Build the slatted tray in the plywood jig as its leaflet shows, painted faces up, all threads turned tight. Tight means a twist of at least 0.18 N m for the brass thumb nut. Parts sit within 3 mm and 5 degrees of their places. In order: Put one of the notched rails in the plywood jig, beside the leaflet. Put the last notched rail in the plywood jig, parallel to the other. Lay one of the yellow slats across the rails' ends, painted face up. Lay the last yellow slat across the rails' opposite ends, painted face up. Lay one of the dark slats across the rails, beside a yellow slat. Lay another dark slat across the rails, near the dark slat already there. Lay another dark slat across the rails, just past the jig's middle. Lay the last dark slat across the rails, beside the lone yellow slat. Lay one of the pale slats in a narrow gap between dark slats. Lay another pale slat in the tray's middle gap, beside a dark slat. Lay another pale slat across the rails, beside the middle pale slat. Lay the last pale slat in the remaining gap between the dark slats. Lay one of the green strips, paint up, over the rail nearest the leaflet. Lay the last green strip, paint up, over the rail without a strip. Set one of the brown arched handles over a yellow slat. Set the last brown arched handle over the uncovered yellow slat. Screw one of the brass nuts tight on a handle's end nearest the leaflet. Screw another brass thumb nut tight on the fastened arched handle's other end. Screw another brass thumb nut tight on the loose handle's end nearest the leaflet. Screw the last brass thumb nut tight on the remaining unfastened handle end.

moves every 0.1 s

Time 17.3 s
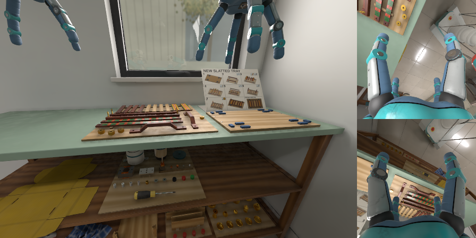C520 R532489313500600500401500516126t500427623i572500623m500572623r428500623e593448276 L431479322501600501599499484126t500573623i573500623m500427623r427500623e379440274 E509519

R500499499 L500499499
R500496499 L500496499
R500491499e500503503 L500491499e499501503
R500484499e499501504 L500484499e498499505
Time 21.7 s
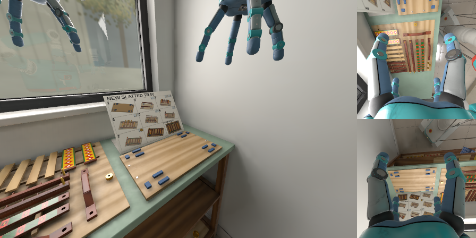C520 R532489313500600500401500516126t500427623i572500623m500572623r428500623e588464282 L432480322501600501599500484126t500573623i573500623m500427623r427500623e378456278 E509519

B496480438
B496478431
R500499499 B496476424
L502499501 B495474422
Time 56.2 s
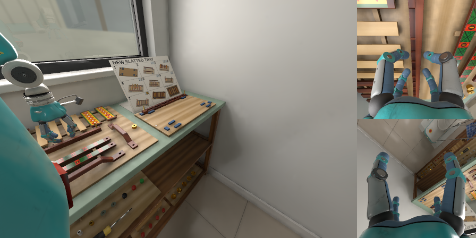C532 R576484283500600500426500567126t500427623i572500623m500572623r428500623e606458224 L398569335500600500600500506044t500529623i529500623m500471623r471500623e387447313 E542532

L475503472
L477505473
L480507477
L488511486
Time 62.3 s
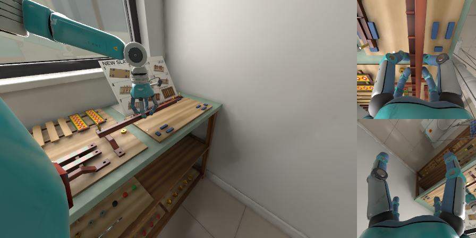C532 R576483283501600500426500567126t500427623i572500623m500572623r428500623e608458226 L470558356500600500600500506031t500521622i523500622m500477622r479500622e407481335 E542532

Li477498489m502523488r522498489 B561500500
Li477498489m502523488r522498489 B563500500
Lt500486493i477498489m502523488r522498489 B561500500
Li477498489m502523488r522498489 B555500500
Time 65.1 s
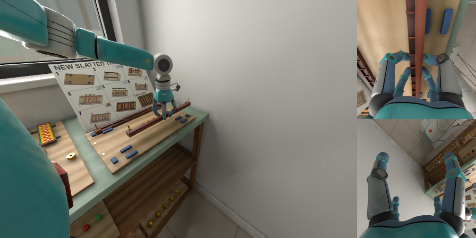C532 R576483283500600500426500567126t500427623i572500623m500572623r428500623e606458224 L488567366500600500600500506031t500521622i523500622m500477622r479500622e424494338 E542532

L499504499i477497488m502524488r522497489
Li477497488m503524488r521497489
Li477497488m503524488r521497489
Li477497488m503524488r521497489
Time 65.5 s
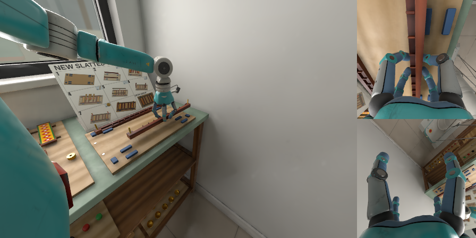C532 R576483283500600500426500567126t500427623i572500623m500572623r428500623e606458224 L488569366500600500600500506031t500521622i523500622m500477622r479500622e425495337 E542532

L499498498i477497488m503524488r521497489
L498498491i477497488m503524488r521497489
L496498483i477497488m503524488r521497489
L494500475i477497488m503524488r521497489
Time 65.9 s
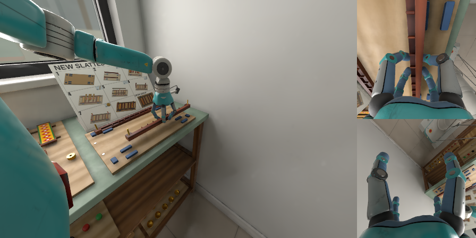C532 R576483283500600500426500567126t500427623i572500623m500572623r428500623e606458224 L488569364500600500600500506031t500521622i523500622m500477622r479500622e422495337 E542532

L493502470i477497488m503524488r521497489
L493503470i477497488m503524488r521497489
L494503473i477497488m503524487r521497489
L495503480i477497488m503524487r521497489
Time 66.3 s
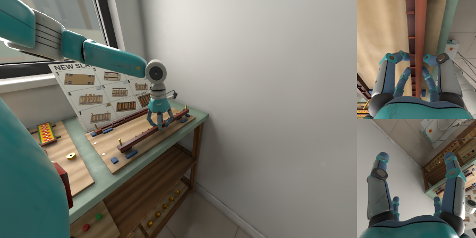C532 R576483283500600500426500567126t500427623i572500623m500572623r428500623e606458224 L485571351500600500600500506031t500521622i523500622m500477622r479500622e417495335 E542532

L497502487i477497488m503524487r521497489
L498502494i477497489m503524488r521497490
L500503498i477497489m503524488r521497490
L501503500i477497488m503524487r521497489
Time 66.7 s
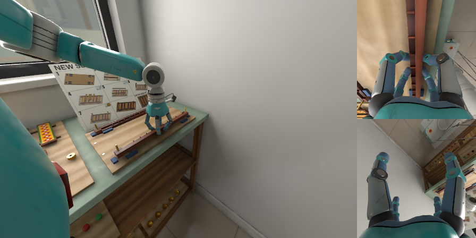C532 R576483283500600500426500567126t500427623i572500623m500572623r428500623e606458224 L484572348500600500600500506031t500521622i523500622m500477622r479500622e416496335 E542532

L501502501i477497488m503524487r521497489
L499500501i477497488m503524487r521497489
L498499500i477497488m503524487r521497489
L497499499i477497489m503524488r521497490
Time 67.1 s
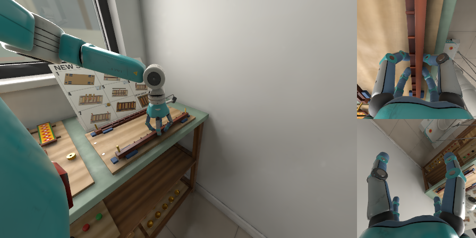C532 R576483283500600500426500567126t500427623i572500623m500572623r428500623e606458224 L484573348500600500600500506031t500521622i523500622m500477622r479500622e417496335 E542532

L497499498i477497488m503524488r521497489
L497499497i477497488m503524488r521497489
L499500497t500486494i477497488m503524488r521497489
Li477497488m503524488r521497489
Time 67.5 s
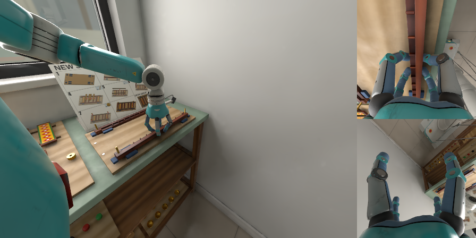C532 R576483283500600500426500567126t500427623i572500623m500572623r428500623e606458224 L484574348500600500600500506031t500521622i523500622m500477622r479500622e416496334 E542532

L502499499i477497488m503523488r521497489
Li477497488m503523488r521497489
L502498501i477497488m503523488r521497489
L501499502i477497488m503523488r521497489
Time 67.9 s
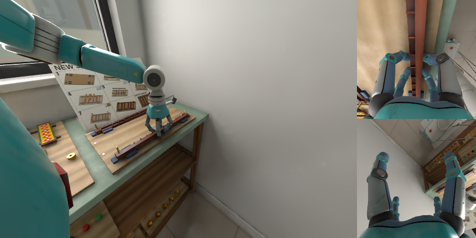C532 R576483283500600500426500567126t500427623i572500623m500572623r428500623e606458224 L484574347500600500600500506031t500521622i523500622m500477622r479500622e417497335 E542532

Li477497489m503524488r521497489
L499498500i477497489m503524488r521497489
L498498499500499500500i477497488m503524487r521497489
L499499499i477497488m503523488r521497489
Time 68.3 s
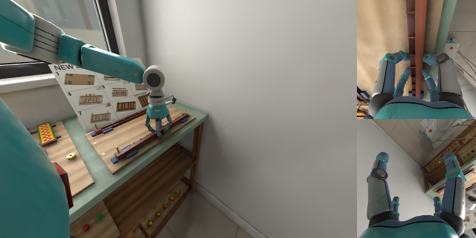C532 R576483283500600500426500567126t500427623i572500623m500572623r428500623e606458224 L484574348500600500600500506031t500521623i523500622m500477622r479500622e417497334 E542532

L500499500500499500500i477497488m503523488r521497489
L500499500500500500500i477497488m503523488r521497489
L500499500500501500500i477497488m503523488r521497489
Li477497488m503523488r521497489
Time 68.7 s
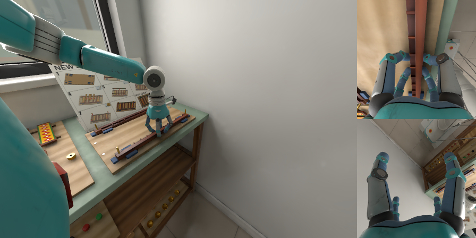C532 R576483283500600500426500567126t500427623i572500623m500572623r428500623e606458224 L484575348500600500600500506031t500521623i523500622m500477622r479500622e417497334 E542532

L500499500i478497489m503524488r521497489
L500499500500499500500i478497489m503524488r521497489
Li477497488m503524488r521497489
Li477497488m503523488r521497489
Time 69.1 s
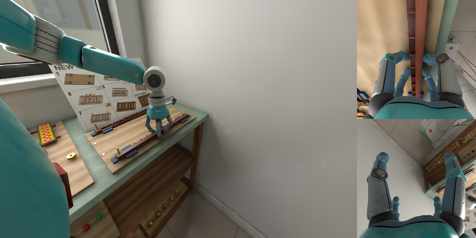C532 R576483283500600500426500567126t500427623i572500623m500572623r428500623e606458224 L484575348500600500600500506031t500521623i523500622m500477622r479500622e417497334 E542532

Li477497488m503523488r521497489
Lt500490496i483498493m502517493r515498494
Lt500497499i495499499m501505499r505499499
Lt500501500i501500500m500499500r499500500
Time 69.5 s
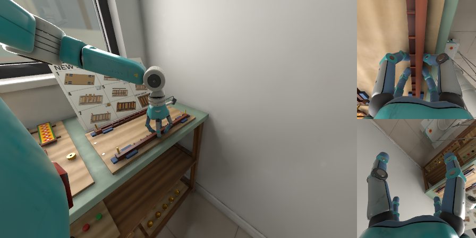C532 R576483283500600500426500567126t500427623i572500623m500572623r428500623e606458224 L484575348500600500600500506032t500522623i523500622m500476622r478500623e417497334 E542532

Lt500502500i502500500m500498500r498500500
Lt500503499i503500499m500498499r497500499
Lt500505500i504500500m500496500r495500500
Lt500508500i508500500m500493500r492500500
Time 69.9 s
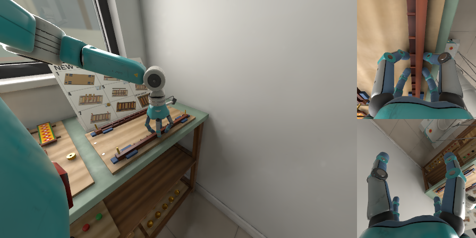C532 R576483283500600500426500567126t500427623i572500623m500572623r428500623e606458224 L484575348500600500600500507040t500526623i527500622m500473623r474500623e417497334 E542532

Li506500500
Li503500500m500497500
Li501500501
L499498499i500500501
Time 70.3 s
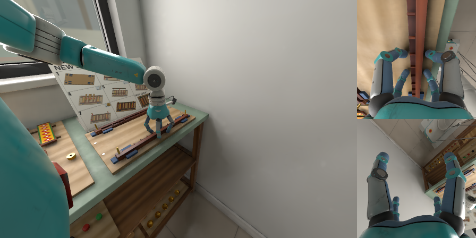C532 R576483283500600500426500567126t500427623i572500623m500572623r428500623e606458224 L484575348500600500600500507051t500532623i532500623m500468623r468500623e417497334 E542532

L499494499
L499489499
L500484500
L499480500
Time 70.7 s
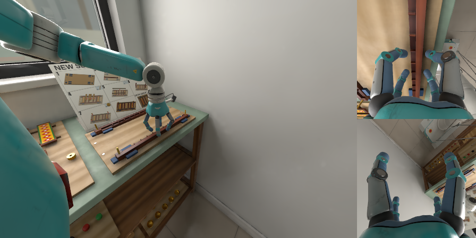C532 R576483283500600500426500567126t500427623i572500623m500572623r428500623e606458224 L484571348500600500600500507051t500532623i532500623m500468623r468500623e416495335 E542532

L493474499
L483472498
L467477496
L454486494
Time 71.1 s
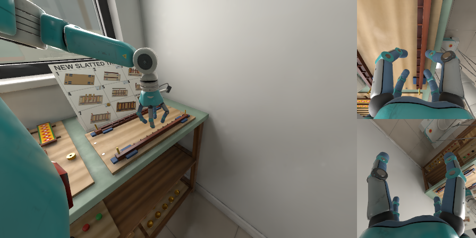C532 R576483283500600500426500567126t500427623i572500623m500572623r428500623e606458224 L477561347500600500600500507051t500532623i532500623m500468623r468500623e409486334 E542532

L454493494
L462497494
L475498496
L485499498
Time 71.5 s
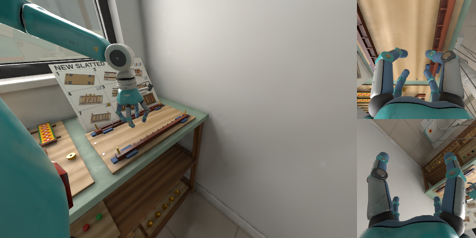C532 R576483283500600500426500567126t500427623i572500623m500572623r428500623e606458224 L461560345500600500600500507051t500532623i532500623m500468623r468500623e397475328 E542532

L493499499
hold
hold
hold
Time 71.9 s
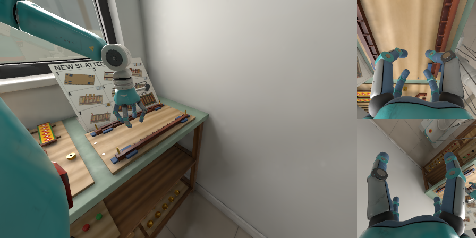C532 R576483283500600500426500567126t500427623i572500623m500572623r428500623e606458224 L459560345500600500600500507051t500532623i532500623m500468623r468500623e396474328 E542532

hold
hold
L500500500
hold
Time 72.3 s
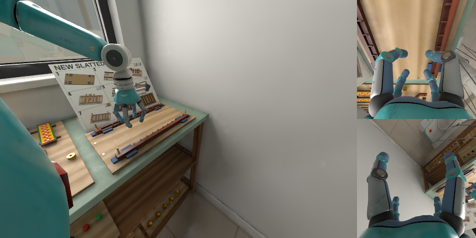C532 R576483283500600500426500567126t500427623i572500623m500572623r428500623e606458224 L459560345500600500600500507051t500532623i532500623m500468623r468500623e397474328 E542532

hold
hold
B495500500
B483500500
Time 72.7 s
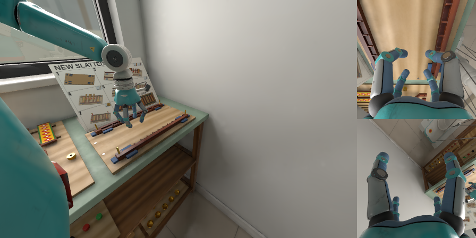C532 R576484283500600500426500567126t500427623i572500623m500572623r428500623e605458223 L459560345500600500600500507051t500532623i532500623m500468623r468500623e396474327 E542532

B468500500
B455500500
B449500500
B449500500
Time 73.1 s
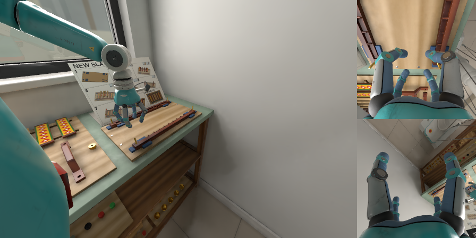C532 R576483283501600500426500567126t500427623i572500623m500572623r428500623e606458224 L459560345500600500600500507051t500532623i532500623m500468623r468500623e397474328 E542532

B455500500
B467500500
B482500500
hold
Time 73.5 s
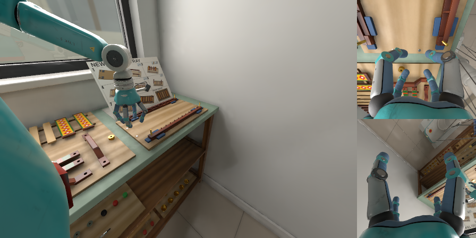C532 R576483283501600500426500567126t500427623i572500623m500572623r428500623e606458224 L460560345500600500600500507051t500532623i532500623m500468623r468500623e397475328 E542532

hold
hold
hold
hold
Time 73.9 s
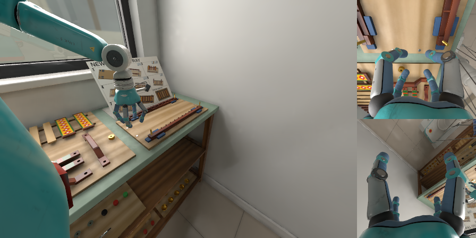C532 R576483283500600500426500567126t500427623i572500623m500572623r428500623e606458224 L459560345500600500600500507051t500532623i532500623m500468623r468500623e397475328 E542532

hold
hold
hold
hold
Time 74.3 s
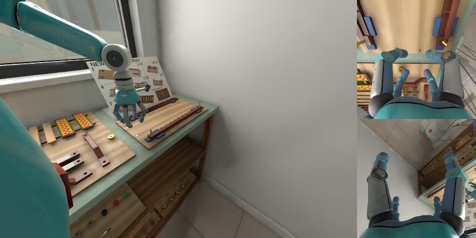C532 R576483283500600500426500567126t500427623i572500623m500572623r428500623e606458224 L459560345500600500600500507051t500532623i532500623m500468623r468500623e397475328 E542532

L495499501500503500500t500507500i507500500m500493500r493500500
L489499503500507500500t500513500i513500500m500487500r487500500
L479499505500514499500r488500500
L469498508500521499500m500492500
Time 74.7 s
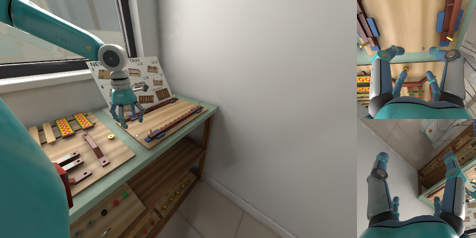C532 R576483283500600500426500567126t500427623i572500623m500572623r428500623e606458224 L456560346500600500600500499068t500541623i540500623m500460623r460500623e394471326 E542532

L457498511500529500500
L449498514500535500500
L445498515500539500500
L445498515500540500500
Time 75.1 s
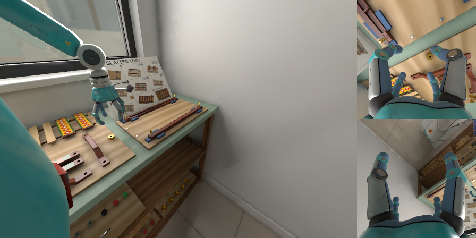C532 R576483283500600500426500567126t500427623i572500623m500572623r428500623e606458224 L435560352500600500586500450077t500545623i545500623m500455623r455500623e390459320 E542532

L445499515500539499500
L446499515499538500500
L447500515499538500500
L448502514500538500500
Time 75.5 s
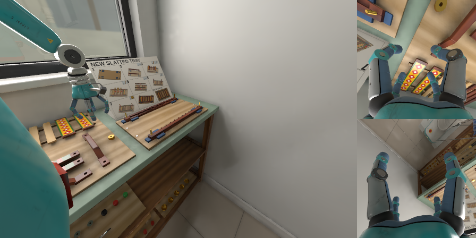C532 R576483283500600500426500567126t500427623i572500623m500572623r428500623e606458224 L412560359500600500546499411077t500545623i545500623m500455623r455500623e388453317 E542532

L452506512500534500500
L462511509500527500500
L475514506500519500500
L488513503500510500500
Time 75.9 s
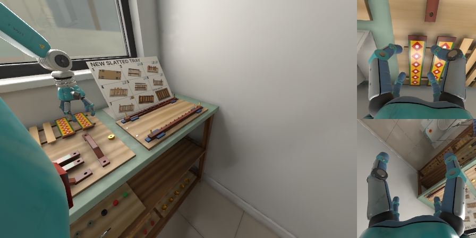C532 R576483283500600500426500567126t500427623i572500623m500572623r428500623e606458224 L396565364500600500508500400077t500545623i545500623m500455623r455500623e387456317 E542532

L497509500
hold
hold
hold
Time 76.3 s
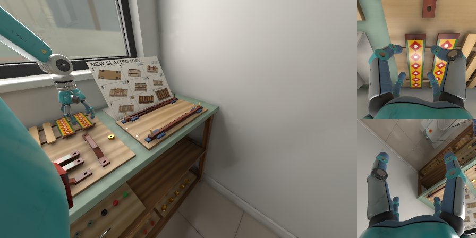C532 R576483283500600500426500567126t500427623i572500623m500572623r428500623e606458224 L395567364500600500505500400077t500545623i545500623m500455623r455500623e387459318 E542532

hold
L499501500
L499504501
L499508501
L499511502
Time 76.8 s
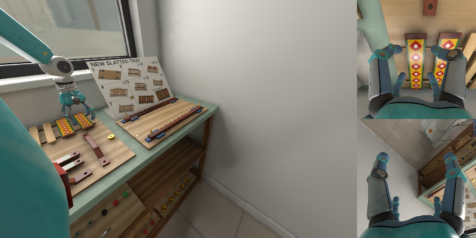C532 R576483283500600500426500567126t500427623i572500623m500572623r428500623e606458224 L395569365500600500505500400077t500545623i545500623m500455623r455500623e387461318 E542532

L499513501
L499513501
L499510500
L500505500
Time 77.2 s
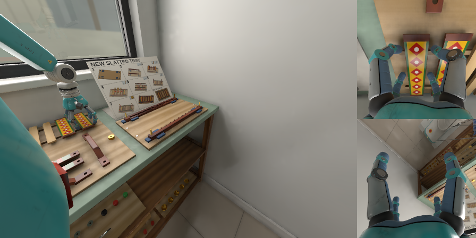C532 R576483283500600500426500567126t500427623i572500623m500572623r428500623e606458224 L394575365500600500505500400077t500545623i545500623m500455623r455500623e387466319 E542532

L500501499
hold
hold
L499499500
hold
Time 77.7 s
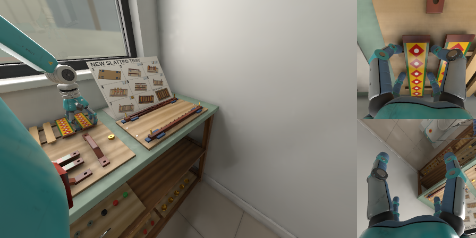C532 R576483283500600500426500567126t500427623i572500623m500572623r428500623e606458224 L394575365500600500506500400077t500545623i545500623m500455623r455500623e387467319 E542532

Lt500496500i496500500m500504500r504500500
Lt500495500i495500500m500505500r505500500
Lt500495500m500505500r505500500
Lt500500501i501500500m500505500r505500500
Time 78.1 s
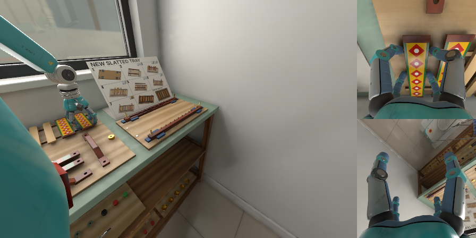C532 R576483283500600500426500567126t500427623i572500623m500572623r428500623e606458224 L394575365500600500506500400069t500541623i542500623m500459623r459500623e387467319 E542532

Lt500501500i501500500m500505500r505500500
Lm500505500r505500500
Lt500497500i496500500m500503500r503500500
Lt500491499i488500498m500510498r510500498
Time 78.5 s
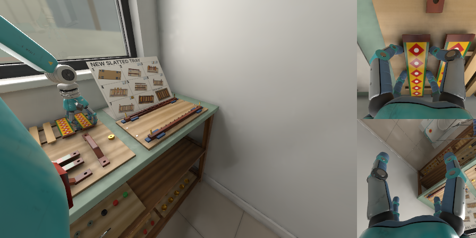C532 R576483283500600500426500567126t500427623i572500623m500572623r428500623e606458224 L394575365500600500506500400066t500541623i543500623m500461623r461500623e387467319 E542532

Lt500487497i481500496m500517495r517500495
Lt500487497i481500496m500519495r519500495
L499499500
L499494500t500491498
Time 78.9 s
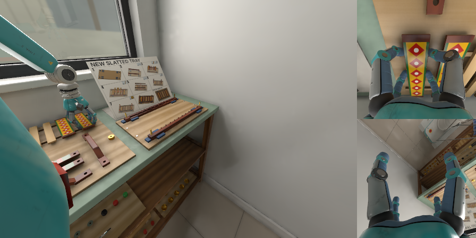C532 R576483283500600500426500567126t500427623i572500623m500572623r428500623e606458224 L395575365500600500505500400060t500537622i538500622m500463623r463500623e387467319 E542532

L499486500
L502474499
L509466494
L524465483
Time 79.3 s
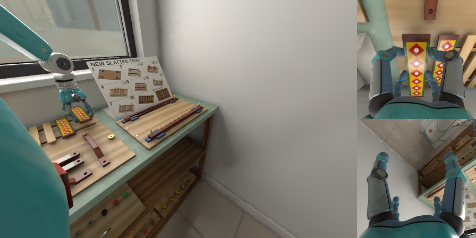C532 R576483283500600500426500567126t500427623i572500623m500572623r428500623e606458224 L397564363500600500506500400060t500537622i537500623m500463623r463500623e387458318 E542532

L540471473
L552482468
L558493470
L564498480
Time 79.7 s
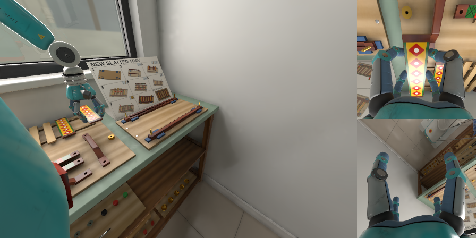C532 R576483283500600500426500567126t500427623i572500623m500572623r428500623e606458224 L420558351500600500505500400060t500537622i537500623m500463623r463500623e389449316 E542532

L567499491
L566499503
L563500510e512546522
L553499512i485499496m499518495r518499495
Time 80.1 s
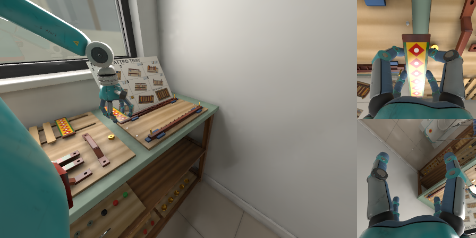C532 R576483283500600500426500567126t500427623i572500623m500572623r428500623e606458224 L447558352500600500505500400060t500537622i537500623m500463623r463500623e391465323 E542532

L543499512i485499496m499518495r518499495
L528499508i485499496m499518495r518499495
L517499504i486498496m499518495r517498495
L507498502i486498496m499518495r517498495
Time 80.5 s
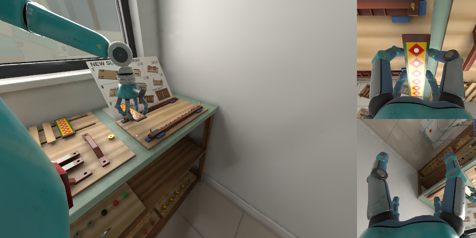C532 R576483283500600500426500567126t500427623i572500623m500572623r428500623e606458224 L459558355500600499505499400060t500537622i537500622m500463623r463500623e398475328 E542532

L502498500501500500500i486498496m498518495r518498495
Li486498497m498518495r517498495
L499499499i486498497m498518495r517498495
Li486498497m498518495r517498495
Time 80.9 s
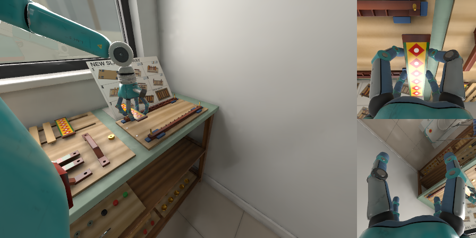C532 R576483283500600500426500567126t500427623i572500623m500572623r428500623e606458224 L459558355500600500505500400060t500537622i537500622m500463623r463500623e398475329 E542532

Li486498496m498518495r517498495
L499499499i485498497m498518496r517498496
L498499499i486498497m498518496r517498496
Li486498497m498518495r517498495
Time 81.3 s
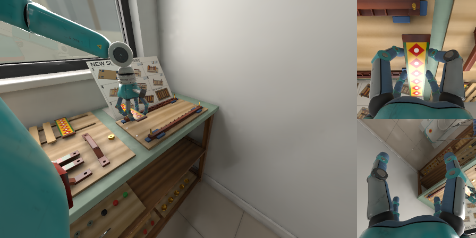C532 R576483283500600500426500567126t500427623i572500623m500572623r428500623e606458224 L458558355500600500505500400060t500537622i537500622m500463623r463500623e398475328 E542532

Li485498497m498518495r518498495
Li485498497m498518495r518498495
Li486497497m498518495r518498495
Li486497497m498518495r517497495 B504500500
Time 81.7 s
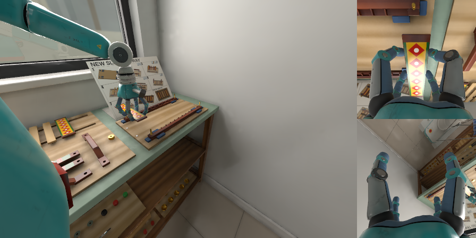C532 R576483283500600500426500567126t500427623i572500623m500572623r428500623e606458224 L458558355500600500505500400060t500537622i537500622m500463623r463500623e398475328 E542532

Li486497497m497518495r517497495 B516500500
Li486497497m497518495r518497495 B531500500
Li486497497m497518495r517497496 B542500500
Li486497497m497518495r517497496 B546500500
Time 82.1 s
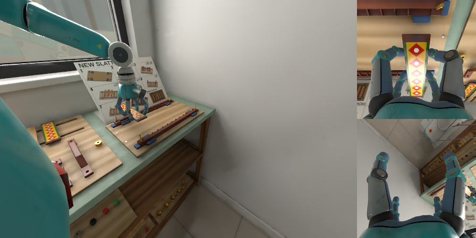C532 R576483283500600500426500567126t500427623i572500623m500572623r428500623e604458222 L458558355500600500505500400060t500537622i537500622m500463623r463500623e396475326 E542532

Li486497497m497518495r517497496 B542500500
Li486497497m497518495r518497495 B531500500
Li486497497m497518495r518497495 B516500500
Li486497497m497518495r518497495
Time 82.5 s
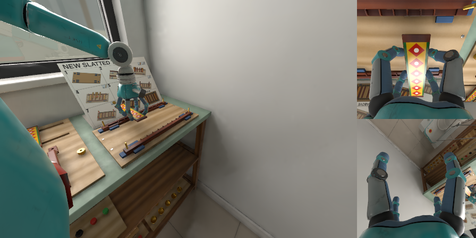C532 R576484283500600500426500567126t500427623i572500623m500572623r428500623e605458223 L458558355500600500505500400060t500537622i537500622m500463623r463500623e397475328 E542532

Li486497497m497518495r518497495
Lt500492499i486497497m497518495r518497495
Li486497497m497518495r518497495
Li486497497m497518495r518497495
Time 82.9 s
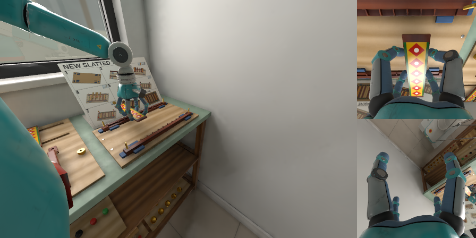C532 R576483283500600500426500567126t500427623i572500623m500572623r428500623e606458224 L458558355500600500505500400060t500537623i537500622m500463623r463500623e397475328 E542532

Li487497497m497518495r518497495
Li487497497m497518495r518497495
Li487497497m497518495r518497495
Li487497497m497518495r518497495
